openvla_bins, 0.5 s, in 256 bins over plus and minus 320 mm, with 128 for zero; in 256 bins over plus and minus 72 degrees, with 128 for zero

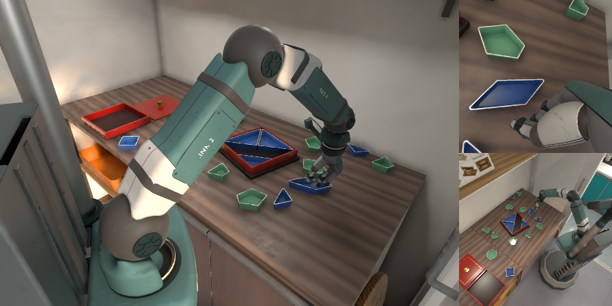R 253 98 883, -52 77 36, 80 30 52, 0, tips 41 45 121, 20 51 122, 5 41 64. Base. Camera 640, 1 -83 -56

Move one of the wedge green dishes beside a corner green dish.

177 115 151 146 132 86 0 128 128 128 128 128 128 128 128 128 128 128 128
